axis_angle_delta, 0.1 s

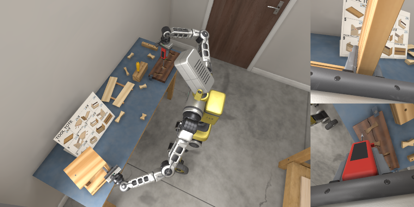R 399 -361 332, 0 0 -100, 95 -32 0, 42. L 505 561 137, 93 -37 0, -37 -93 0, 18. Base. Camera 98 781 1473, 16 -50 -85, -94 -34 3

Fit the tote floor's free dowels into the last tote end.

right position: 0.0 0.0 0.1; gripper: 3.2
left position: 0.0 0.0 -1.0; rotation: 0.83 0.55 0.00 1.3; gripper: 0.0
base: 0.0 0.0 0.0
